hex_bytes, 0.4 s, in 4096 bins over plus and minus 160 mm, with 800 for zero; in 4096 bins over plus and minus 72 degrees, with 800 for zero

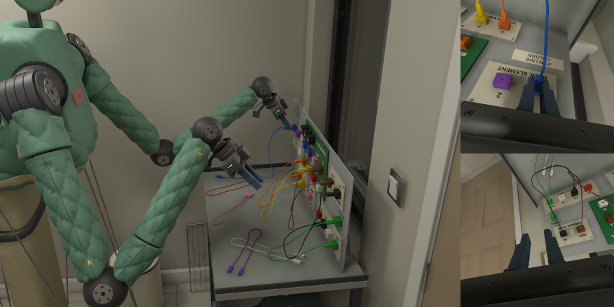R 65 648 1147, 67 74 -7, 10 0 99, 24. L 228 727 1758, 53 84 6, -11 0 99, 10. Base. Camera 983, -1 44 90, 100 2 0

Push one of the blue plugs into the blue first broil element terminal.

7FF802804800800800C708277FB7E4800800800FEE800800800
